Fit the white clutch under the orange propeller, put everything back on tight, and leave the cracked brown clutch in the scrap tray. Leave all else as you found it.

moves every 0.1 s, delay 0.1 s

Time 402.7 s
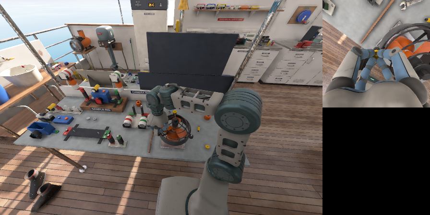C545 R496641340500600500599500486015t500481659i517500658m500515657r484500657e552555299 E509545

R500499500500441500500t500503499m500500501
R500500500500439500500t500502499
R500500500500439500500
R500500500500439500500
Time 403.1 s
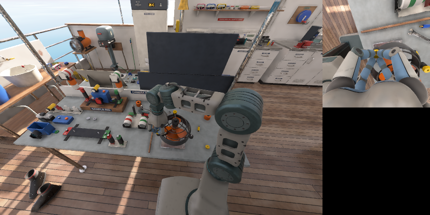C545 R496640340500600500581500559013t500484658i516500658m500516658r484500658e552555299 E509545

R500500500500439500500e502504500
R500500500500439500500
R501500500500439500500
R499501500500439500500
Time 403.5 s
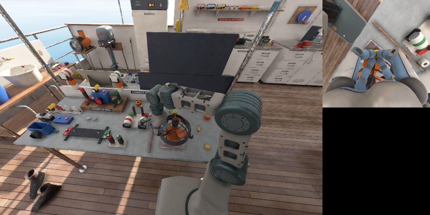C545 R496640340500600500505500600012t500484657i516500658m500516658r484500658e552556299 E509545

R499501500500439500500
R500499500500439500500
R500499500500439500500
R500500500500439500500
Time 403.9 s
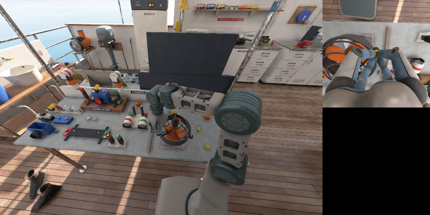C545 R496640340500600500425500566012t500484657i516500658m500516658r484500658e552556299 E509545

R501500500500439500500
R500500500501439500500
R500500500501439500500
R500500499500439500500
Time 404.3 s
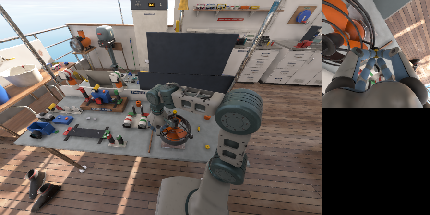C545 R496640340500600500401500483012t500484657i516500658m500516658r484500658e553556299 E509545

R500500500500439499500
R500501500500439499500
R500501500500439500500
R501500500500439500500
